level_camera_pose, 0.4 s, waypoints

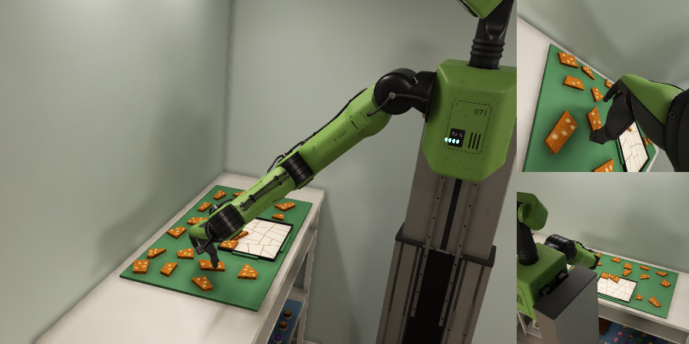R -94 696 1166, 12 94 33, -66 -18 73, 47, tips 15 5 124, 15 89 126, 7 43 74, -10 40 66. Base. Camera 1618, 3 36 93, 100 -7 0
R476674542512594533434482573047t500500500i500500500m500500500r500500500 B500500500

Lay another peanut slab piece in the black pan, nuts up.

R476675529541589521461496592047
